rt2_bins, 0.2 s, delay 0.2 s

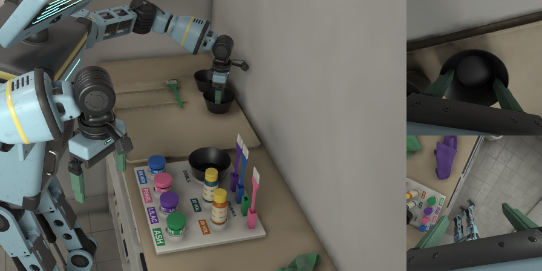R 341 -439 441, 0 0 -100, -42 -91 0, 110. L 477 554 54, 0 -1 -100, -3 -100 1, 82. Base. Camera 644 -1296 1194, -10 81 -58, 99 15 4

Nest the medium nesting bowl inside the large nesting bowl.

0 128 128 128 128 128 128 0 129 97 142 128 128 128 58 128 128 128
